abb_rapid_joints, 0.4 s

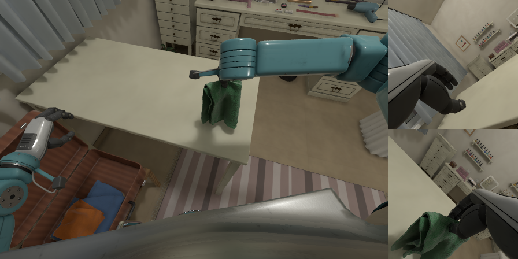R joints 87 39 -91 119 35 -96 99, 511 -173 1024, 16 -6 -99, 92 -35 17, 3, tips 5 39 122, 20 54 124, 4 60 126. L joints -19 28 13 129 36 -24 -3, 449 313 986, 69 -12 -71, -70 12 -70, 37, tips 15 -21 124, 21 -73 126, 4 -73 125. Torso joints 351. Base. Head -10 58. Camera 121 -12 1393, 52 -9 -85, -17 -99 0
T_ROB_R: MoveAbsJ [87.3,39.2,-91.2,119.2,35.4,-96.0,99.3], vmax, fine, tool0;
T_ROB_R: g_MoveTo 3.2;
T_ROB_R: Set_thumb [4.7,38.7,122.0];
T_ROB_R: Set_index [19.7,53.5,124.1];
T_ROB_R: Set_middle [4.0,60.4,125.8];
T_ROB_L: MoveAbsJ [-19.2,27.8,13.4,129.2,35.8,-24.1,-3.5], vmax, fine, tool0;
T_ROB_L: g_MoveTo 36.8;
T_ROB_L: Set_thumb [14.7,-21.0,124.4];
T_ROB_L: Set_index [21.2,-72.9,125.5];
T_ROB_L: Set_middle [4.1,-72.8,125.4];
Set_torso [351.1];
Set_base [0.0,0.0,0.0];
Set_head [-9.9,58.0];

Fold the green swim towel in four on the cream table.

T_ROB_R: MoveAbsJ [87.1,38.3,-91.0,118.4,35.1,-97.8,100.9], vmax, fine, tool0;
T_ROB_R: g_MoveTo 0.0;
T_ROB_R: Set_thumb [20.2,73.2,103.9];
T_ROB_R: Set_index [19.8,32.5,113.4];
T_ROB_R: Set_middle [4.7,44.4,117.9];
T_ROB_L: g_MoveTo 36.9;
T_ROB_L: Set_thumb [14.8,-20.8,124.4];
T_ROB_L: Set_middle [4.1,-72.2,125.4];
Set_base [-0.2,0.2,0.0];
Set_head [-9.9,57.9];
